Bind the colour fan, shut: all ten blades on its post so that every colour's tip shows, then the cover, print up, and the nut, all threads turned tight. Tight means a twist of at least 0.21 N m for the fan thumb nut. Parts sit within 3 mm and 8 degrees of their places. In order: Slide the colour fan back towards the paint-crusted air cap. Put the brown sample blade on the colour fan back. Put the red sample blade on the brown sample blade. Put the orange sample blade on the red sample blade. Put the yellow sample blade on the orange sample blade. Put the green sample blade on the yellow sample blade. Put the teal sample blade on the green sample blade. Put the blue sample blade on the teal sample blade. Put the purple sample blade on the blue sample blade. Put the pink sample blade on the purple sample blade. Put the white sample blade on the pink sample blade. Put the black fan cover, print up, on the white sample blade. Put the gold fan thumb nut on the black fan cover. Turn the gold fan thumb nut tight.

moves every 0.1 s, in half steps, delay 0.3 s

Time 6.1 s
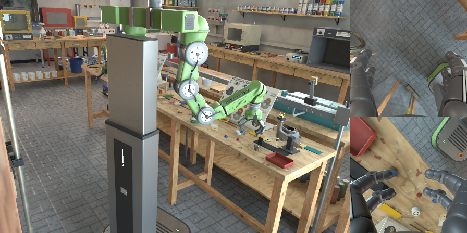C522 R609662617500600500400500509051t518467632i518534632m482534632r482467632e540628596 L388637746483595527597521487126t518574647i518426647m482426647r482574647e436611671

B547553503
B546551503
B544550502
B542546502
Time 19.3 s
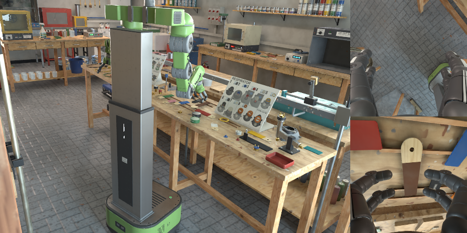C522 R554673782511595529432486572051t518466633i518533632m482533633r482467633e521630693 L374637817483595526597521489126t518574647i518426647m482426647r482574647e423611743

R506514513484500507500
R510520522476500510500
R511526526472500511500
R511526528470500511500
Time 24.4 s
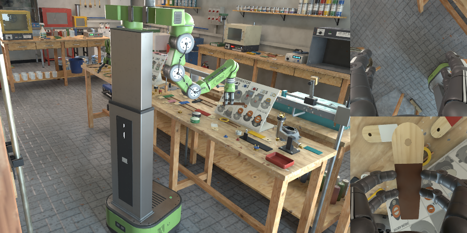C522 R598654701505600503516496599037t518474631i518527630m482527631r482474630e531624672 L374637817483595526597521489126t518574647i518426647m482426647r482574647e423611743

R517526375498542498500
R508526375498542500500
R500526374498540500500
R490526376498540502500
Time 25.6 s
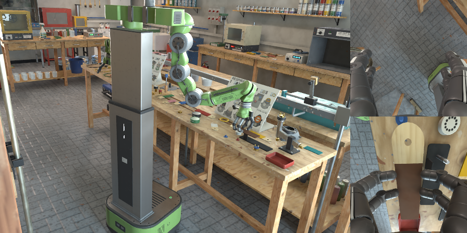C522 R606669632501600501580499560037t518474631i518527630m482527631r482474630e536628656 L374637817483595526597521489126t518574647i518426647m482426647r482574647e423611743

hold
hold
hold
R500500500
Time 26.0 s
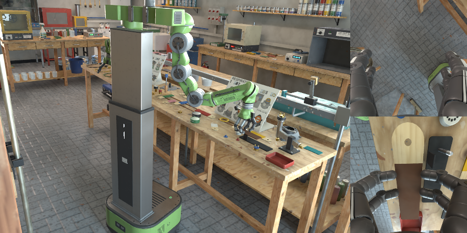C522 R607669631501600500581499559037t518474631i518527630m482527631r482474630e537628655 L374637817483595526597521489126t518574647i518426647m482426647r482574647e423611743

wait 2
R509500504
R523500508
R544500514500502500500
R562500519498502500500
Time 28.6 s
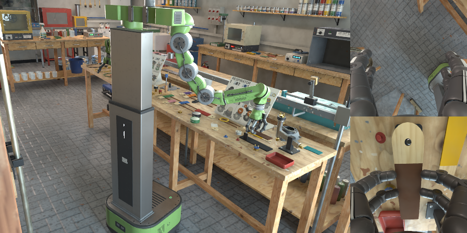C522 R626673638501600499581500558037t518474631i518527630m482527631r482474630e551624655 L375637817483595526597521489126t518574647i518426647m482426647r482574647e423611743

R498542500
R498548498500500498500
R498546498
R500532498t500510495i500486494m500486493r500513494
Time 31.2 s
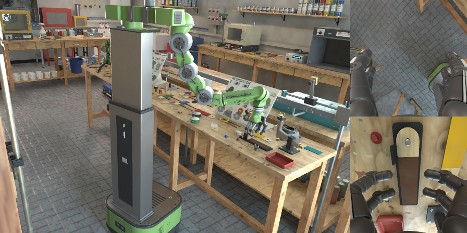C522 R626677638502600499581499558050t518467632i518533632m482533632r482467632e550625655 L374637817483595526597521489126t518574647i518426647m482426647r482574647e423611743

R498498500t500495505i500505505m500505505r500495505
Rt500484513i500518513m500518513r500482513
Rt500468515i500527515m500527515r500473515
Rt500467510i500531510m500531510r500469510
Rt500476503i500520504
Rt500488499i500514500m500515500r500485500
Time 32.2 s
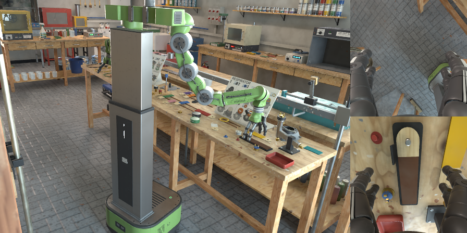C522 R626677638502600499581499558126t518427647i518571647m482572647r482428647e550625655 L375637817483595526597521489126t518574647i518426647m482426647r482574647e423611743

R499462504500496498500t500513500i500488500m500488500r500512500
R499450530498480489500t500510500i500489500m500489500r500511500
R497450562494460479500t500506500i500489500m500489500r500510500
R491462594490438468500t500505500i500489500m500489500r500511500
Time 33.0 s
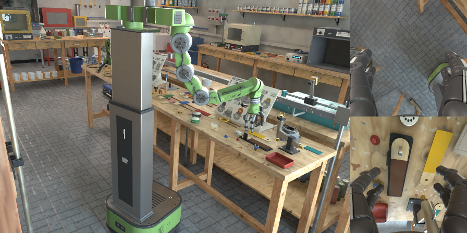C522 R625665653521598498556490582094t518443647i518554647m482554647r482446647e538630663 L375637817483595526597521489126t518574647i518426647m482426647r482574647e423611743

R464504620486414501500t500508500i500489500m500489500r500511500
R456504618485412505500t500508500i500488500m500488500r500511500
R449504615485410505500t500509500i500488500m500488500r500512500
R443500612485410505500t500508500i500495500m500495500r500505500
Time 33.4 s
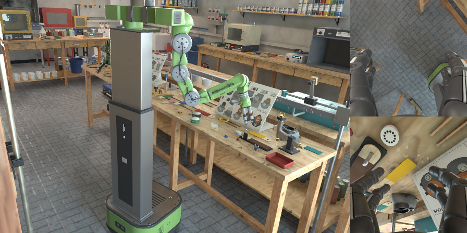C522 R621665679530595503495498600074t518451647i518541647m482542647r482458647e530631668 L374637817483595526597521489126t518574647i518426647m482426647r482574647e423611743

R436502606485410505500t500511500i500495500m500495500r500506500
R428502603485408505500t500512500
R421502598485406505500t500505499i500490498m500490498r500510498
R415502590485404505500t500502499i500499499m500499499r500502499
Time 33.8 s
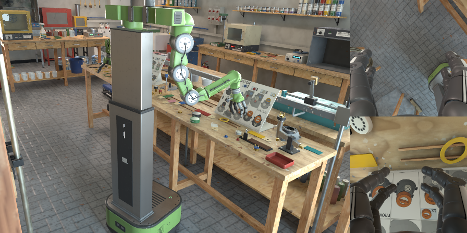C522 R609665704523597508436509576053t518462647i518530647m482531647r482469647e528631672 L374637817483595526597521489126t518574647i518426647m482426647r482574647e423611743

R409502587487404506500t500502500i500501500
R404502580486404508500
R401504574484404511500
R410502561484410511500t500501500
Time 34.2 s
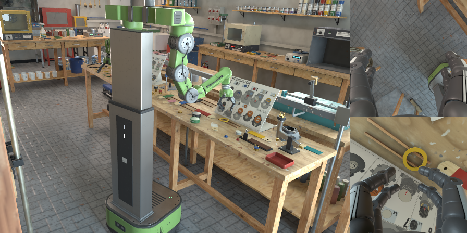C522 R592666725514599509402512515040t518469646i518525646m482525646r482475646e525629676 L374637817483595526597521489126t518574647i518426647m482426647r482574647e423611743

R423504545488424510500
R449510525493452507500
R472516511497478506500
R489512502499492504500
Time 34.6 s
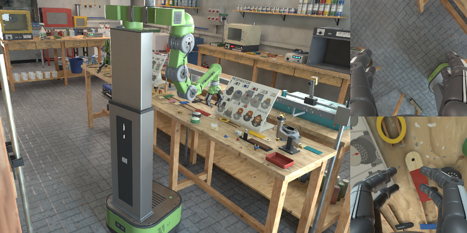C522 R572666739503600502414504450040t518472647i518528647m482528646r482473646e524626681 L374637817483595526597521489126t518574647i518426647m482426647r482574647e423611743

hold
hold
hold
hold
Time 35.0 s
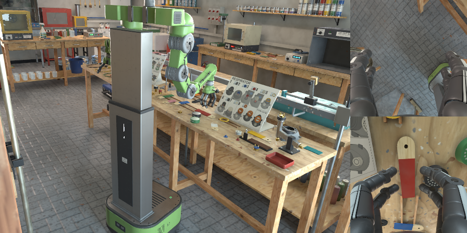C522 R567669742500600499423500436040t518472647i518528647m482528646r482473646e523626682 L374637817483595526597521489126t518574647i518426647m482426647r482574647e423611743

hold
R502500498
hold
hold
hold
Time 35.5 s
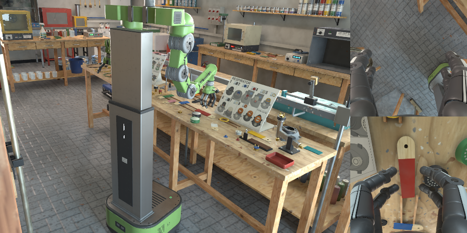C522 R567669742500600500423500436040t518472647i518528647m482528646r482473646e523626682 L374637817483595526597521489126t518574647i518426647m482426647r482574647e423611743

R498510502503500496500t500498500i500502500m500502501r500497501
R497526506505500495500
R496544511507498495500r500498500
R496552513509498494500
R497548508
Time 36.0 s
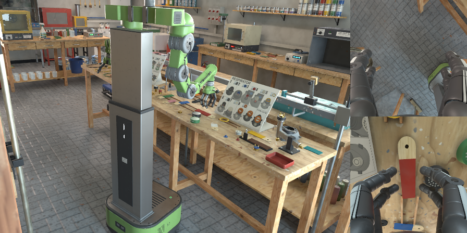C522 R567671743501600501423501436041t518471647i518529647m482529647r482471647e523627681 L374637817483595526597521489126t518574647i518426647m482426647r482574647e423611743

R498538502
R498530500
R498526498
R499516496
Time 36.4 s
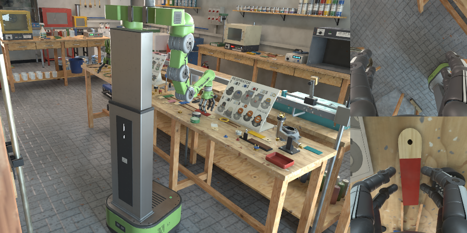C522 R566681745504600505424506436044t518470647i518530647m482530647r482470646e521630679 L374637817483595526597521489126t518574647i518426647m482426647r482574647e423611743

R499506496502500500500
R499504496t500505500i500494500m500495500r500505500
Ri500490500m500495500r500510500
Rt500505500i500494500m500495500
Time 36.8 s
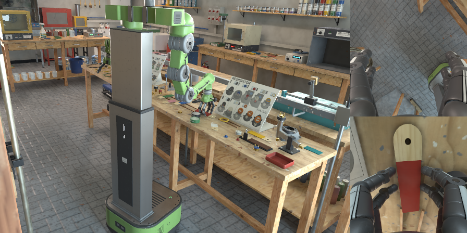C522 R566685745504600505424507436043t518470647i518529646m482530647r482470646e521631679 L374637817483595526597521489126t518574647i518426647m482426647r482574647e423611743

Rt500502500i500499500m500498500r500501500
Rt500506498i500493498m500492498r500506498
Rt500508497i500490497m500489497r500509497
Rt500508498i500490498
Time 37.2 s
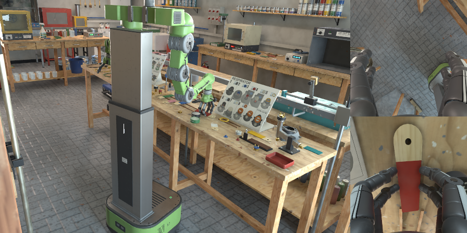C522 R566685745504600505424507436038t518473647i518527647m482527647r482474647e521631679 L374637817483595526597521489126t518574647i518426647m482426647r482574647e423611743

Rt500508498i500490498m500490498r500510497
Rt500508498i500490498m500489497r500511497
Rt500509498i500488498m500488497r500512497
Rt500510497i500487496m500486496r500513496
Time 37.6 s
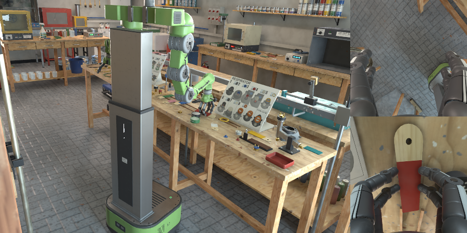C522 R566685745504600505424507436034t518475646i518525646m482525646r482475646e521631679 L374637817483595526597521489126t518574647i518426647m482426647r482574647e423611743

R499504496t500505499i500493499m500493499r500507499
R497500493t500499500i500500499m500499500r500499500
R497498493i500501500m500501500
Rt500498500i500502500m500502500r500498500
Rt500498500i500503500m500503500r500498500
R498498498t500497500i500504500m500504500r500497500
Rt500495500i500506500m500506500r500495500
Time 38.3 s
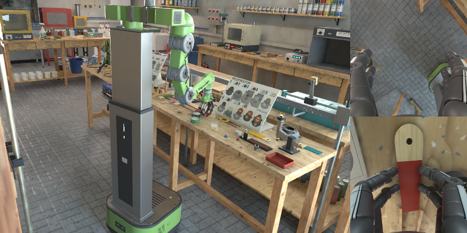C522 R566685745504600505424507436036t518474647i518526646m482526646r482474646e520631678 L374637817483595526597521489126t518574647i518426647m482426647r482574647e423611743

R500502498i500504501r500495500
R500506498t500497500
hold
R500504498i500501500
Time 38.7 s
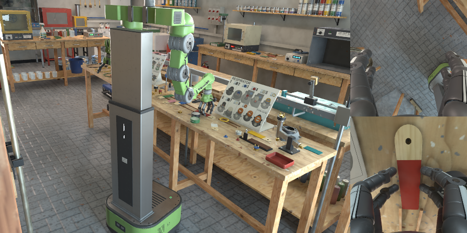C522 R565685745504600506424507436044t518470647i518530646m482530646r482471646e520631678 L374637817483595526597521489126t518574647i518426647m482426647r482574647e423611743

hold
Ri500502501
hold
hold
R498500498495500503500t500501500i500500501m500499500r500501500
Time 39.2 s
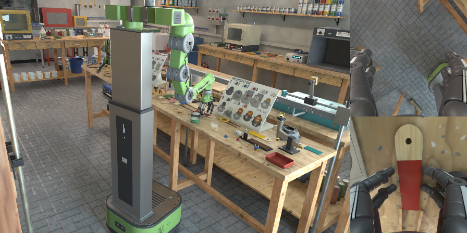C522 R566685745504600505424507436048t518468647i518532646m482532646r482468646e520631678 L374637817483595526597521489126t518574647i518426647m482426647r482574647e423611743

R496496497490498508500t500505499i500494499m500494499r500506499
R498498498493498507500t500509499i500488498m500488498r500512498
R500502498t500512497i500482495m500482496r500518496
R501506496t500499501i500502501m500501501r500498501
R501504496500500500500m500506502
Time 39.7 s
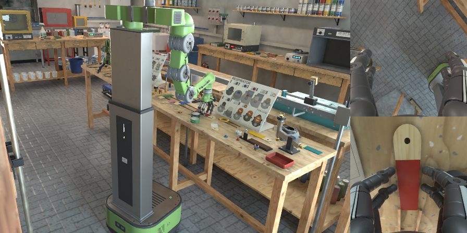C522 R565685745500600500424500435039t518472646i518527646m482528646r482473646e522630681 L374637817483595526597521489126t518574647i518426647m482426647r482574647e423611743

R501506496t500493502i500508502m500507502r500493502
Rt500496500m500506501r500494501
Rt500497500i500502500m500502500
Rt500503500i500498500m500498500r500502500
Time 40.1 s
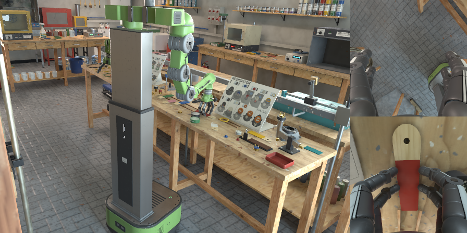C522 R565685745500600500424500435040t518472647i518528646m482528646r482472646e522630681 L374637817483595526597521489126t518574647i518426647m482426647r482574647e423611743

Rt500508500i500496500m500496500r500506500
Rt500510500i500491500r500510500
Rt500499500i500496500m500496500r500505500
Rt500502500i500499500m500499500r500501500
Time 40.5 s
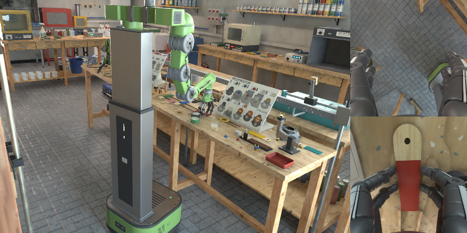C522 R565685745500600500424500435039t518473647i518528646m482528646r482471646e522630681 L374637817483595526597521489126t518574647i518426647m482426647r482574647e423611743

Rt500506498i500493498m500492498r500505498
R499504496t500508498r500507498
Ri500492498
Rt500506498i500492498m500492498r500508498
Rt500504499i500492498m500491498r500509498
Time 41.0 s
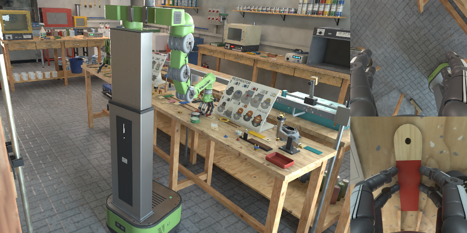C522 R565685745500600500424500435034t518476647i518526646m482526646r482476646e522630681 L374637817483595526597521489126t518574647i518426647m482426647r482574647e423611743

Rt500505499i500490498m500490498r500510498
R499504496t500506498i500489497m500489497r500512497
R499492496t500507498i500487497m500487497r500513497
R501474496500502500500t500508497i500486496m500486496r500515495
R508444491500508498500
R516422479502520498500
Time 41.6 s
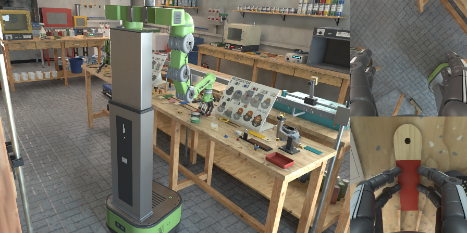C522 R565685745500600500424500435027t518480646i518523646m482523646r482477646e522630681 L374637817483595526597521489126t518574647i518426647m482426647r482574647e423611743

R536418456504544499500
R558424435507568497500
R570426425505580497500
R570428425504582499500
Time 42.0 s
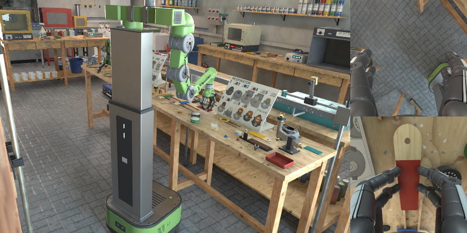C522 R569671740502600502414503448027t518480646i518523646m482523646r482477646e523628680 L374637817483595526597521489126t518574647i518426647m482426647r482574647e423611743

R569428423502582500500
R566430418502584502500
R560446415502584502500
R555468412502584502500
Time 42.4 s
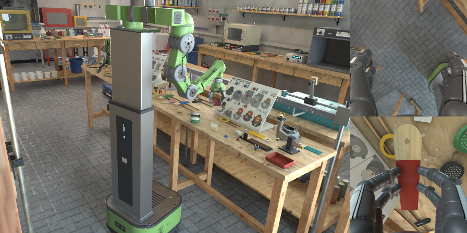C522 R584655725505600505400505504027t518480646i518523646m482523646r482477646e526624677 L374637817483595526597521489126t518574647i518426647m482426647r482574647e423611743

R549484407502584502500
R543496406500582502500
R538508405500582502500
R534516404502582500500
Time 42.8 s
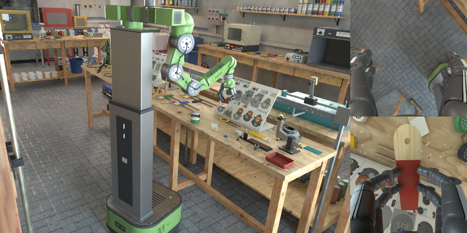C522 R595647707505600504421502561027t518480646i518523646m482523646r482477646e530617674 L374637817483595526597521489126t518574647i518426647m482426647r482574647e423611743

R532524402502582498500
R532530400503582496500
R536532401504580491500
R542532402505580485500
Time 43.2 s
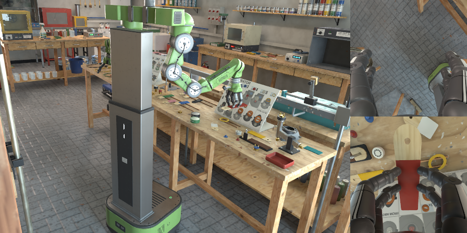C522 R603651687506600502470500596027t518480646i518523646m482523646r482477646e532621669 L374637817483595526597521489126t518574647i518426647m482426647r482574647e423611743

R547530399507580483500
R548530395507578485500
R548530393504576499500
R550528393506572511500
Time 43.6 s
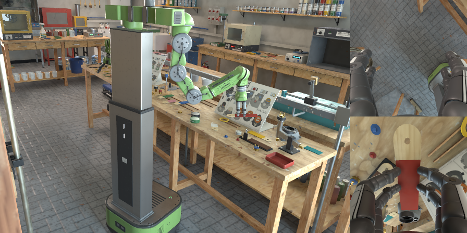C522 R612658666515599501529495595027t518480646i518523646m482523646r482477646e534630665 L374637817483595526597521489126t518574647i518426647m482426647r482574647e423611743

R548524405507562519500
R541522422506550523500
R525524452501528514500
R510524479499510504500
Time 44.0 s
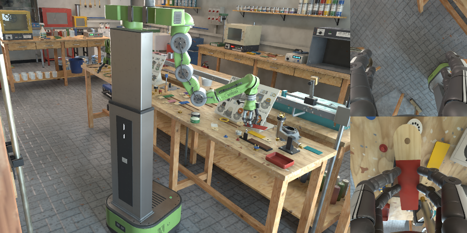C522 R622664644508600499573495568027t518480646i518523646m482523646r482477646e546627658 L374637817483595526597520489126t518574647i518426647m482426647r482574647e423611743

R501514496
R498500500
hold
hold
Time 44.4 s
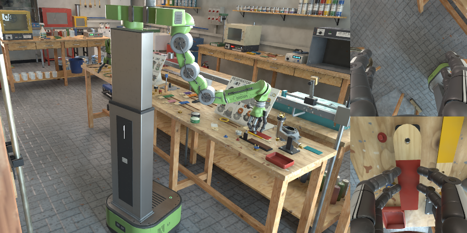C522 R626669637501600499582499557027t518480646i518523646m482523646r482477646e552624655 L375637817483595526597521489126t518574647i518426647m482426647r482574647e423611743

Re498476502
Re498476500
R498500500
hold
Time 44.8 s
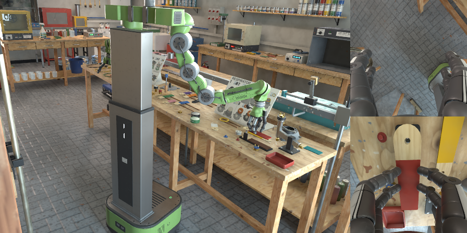C522 R626669637502600499582499558027t518480646i518523646m482523646r482477646e552624655 L374637817483595526597521489126t518574647i518426647m482426647r482574647e423611743

hold
Re498476500
Re498476500
Re498476500
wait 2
R498504502
R498512502
R498520500
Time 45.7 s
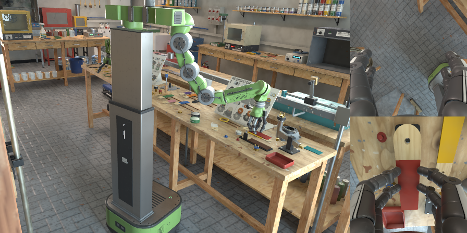C522 R626669637502600499582499558027t518480646i518523646m482523646r482477646e552624655 L375637817483595526597521489126t518574647i518426647m482426647r482574647e423611743

R498528500
R498538500
R498546500
R498538500
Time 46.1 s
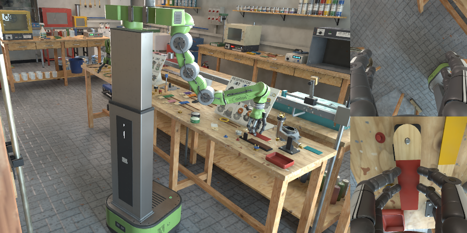C522 R626673638502600499582499558027t518480646i518523646m482523646r482477646e551625655 L375637817483595526597521489126t518574647i518426647m482426647r482574647e423611743

R498528500t500509497m500486495
Rt500505498i500490497m500490497r500511497
Rt500497500i500499499m500499499r500501499
Rt500492500i500505500m500505500r500495500
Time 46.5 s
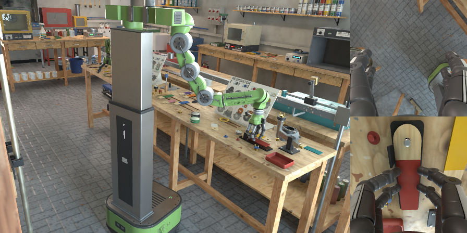C522 R626681638501600499582499558027t518480646i518523646m482523646r482477646e550626656 L375637817483595526597521489126t518574647i518426647m482426647r482574647e423611743

Rt500491501i500507501m500507500r500494500
Rm500507501r500494501
R498498498m500504501
R498494498t500500501i500499500m500499500r500501500
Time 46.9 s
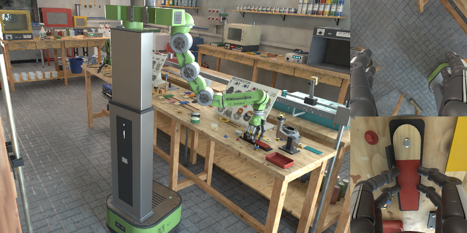C522 R626682638502600499582499558036t518473646i518526646m482526646r482474646e550626656 L375637817483595526597521489126t518574647i518426647m482426647r482574647e423611743

R498478500t500501500i500499500m500499500r500501500
R498458502
R492428509499494496500
R484408523497486491500
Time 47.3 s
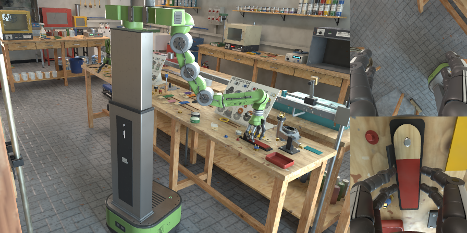C522 R626680638502600499582499558041t518471647i518528647m482528647r482472647e550626656 L375637817483595526597521489126t518574647i518426647m482426647r482574647e423611743

R462414554497464485500
R445430581495444481500
R439448580496442491500
R444456571495448503500
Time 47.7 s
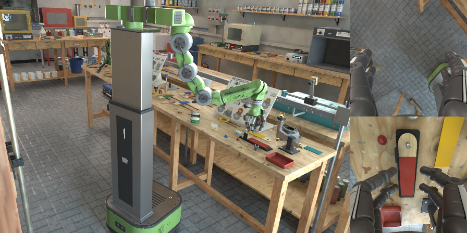C522 R622663643509600498573495568040t518472647i518528647m482528647r482472647e545627658 L375637817483595526597521489126t518574647i518426647m482426647r482574647e423611743

R455464559498454512500
R464472544498462512500
R475480528501474508500
R485490514501488504500
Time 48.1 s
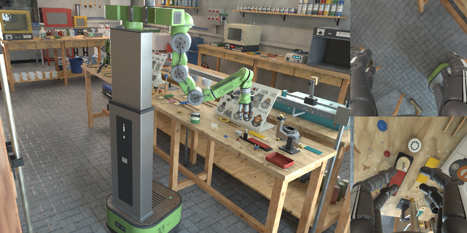C522 R611653659512599499543496590040t518472647i518528647m482528647r482472647e535627663 L374637817483595526597521489126t518574647i518426647m482426647r482574647e423611743

hold
hold
hold
B501501502
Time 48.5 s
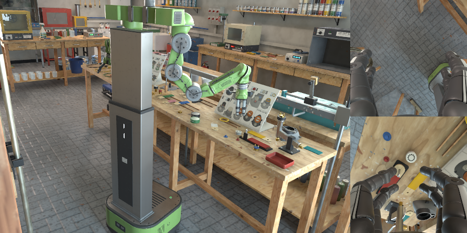C522 R607651663509600500532497595040t518472647i518528647m482528647r482472647e533622664 L374637817483595526597521489126t518574647i518426647m482426647r482574647e423611743

B504505508
B508510519
B513517531
B517523543
B521529552
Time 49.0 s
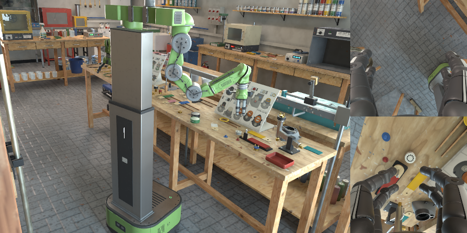C522 R607651666508600501530497595040t518472647i518528647m482528647r482472647e533622669 L372636817482595526597521490126t518574647i518426647m482426647r482574647e421611745

B524534561
B527538568
B529541574
B530543577
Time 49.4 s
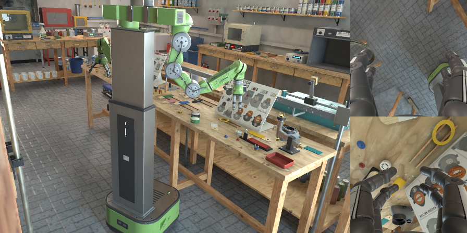C522 R604651699508600502518497598040t518472647i518528647m482528647r482472647e530622693 L351637817479595523598521503126t518574647i518426647m482426647r482574647e408611752

B531545580
B531545580
B530544578
B529542575
